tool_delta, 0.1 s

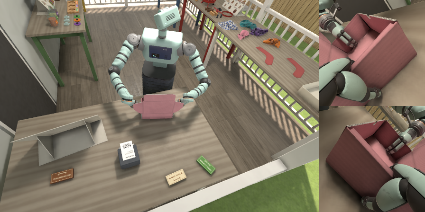R -65 1024 721, 0 100 0, 100 0 7, 10, tips 13 31 103, 18 53 105, 3 54 104. L 177 1023 742, 1 100 0, 99 -1 10, 9, tips 12 -35 105, 18 -55 105, 4 -56 104. Base. Camera 1839, 6 79 61, 100 -7 0

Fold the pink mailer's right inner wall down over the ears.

R500500501500500500506t500494500i500504500m500504500 L500500501501500500505t500504500i500495500m500495500 B500500500
